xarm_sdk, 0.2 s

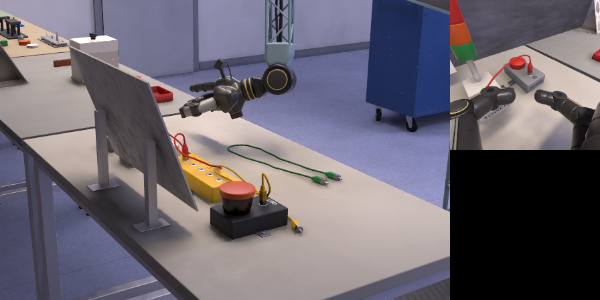R 860 57 110, 90 -28 -33, -31 -95 -4, 28, tips 0 -27 158, 30 125 157, 0 25 160, -30 125 157. Camera 1031 1957 647, -14 -94 -33, -99 15 0
arm.set_servo_cartesian([860.3, 57.2, 109.8, -173.6, -70.3, -24.2])
arm.set_gripper_position(159)
arm.move_thumb(0.0, -26.8, 157.9)
arm.move_index(30.3, 124.8, 156.8)
arm.move_middle(0.0, 24.9, 160.4)
arm.move_ring(-30.3, 124.5, 156.9)

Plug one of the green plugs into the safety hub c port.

arm.set_servo_cartesian([812.2, 96.3, 124.8, -174.9, -59.1, -29.6])
arm.set_gripper_position(160)
arm.move_thumb(0.0, -26.6, 157.6)
arm.move_index(30.3, 124.9, 156.7)
arm.move_middle(0.0, 24.9, 160.5)
